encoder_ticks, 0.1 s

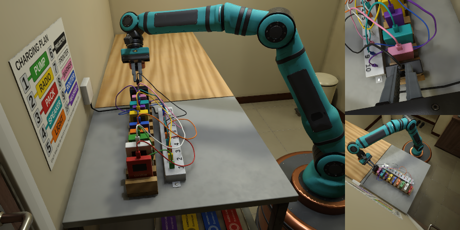R joints 25 25 70 33 99 66, 833 -224 961, 0 58 -81, 100 1 0, 11. Base. Camera 774 774 1399, -6 -85 -53, -99 10 -4
2329,2338,2847,2418,3178,2799,11,0,0,2048

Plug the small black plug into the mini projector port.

2328,2338,2856,2417,3170,2794,0,0,0,2048
